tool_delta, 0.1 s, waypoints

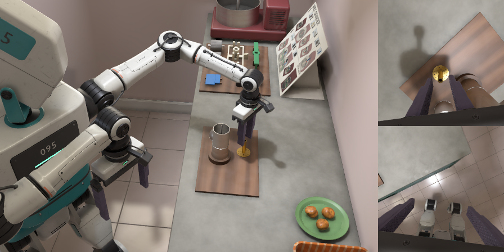R -166 856 685, 0 100 0, -65 0 -76, 128. L 207 1037 1108, 0 100 0, -65 0 -76, 40. Base. Camera 1122, 0 66 75, 100 0 0

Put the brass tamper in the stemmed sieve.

R500500500 L500499513500500500500 B499500500
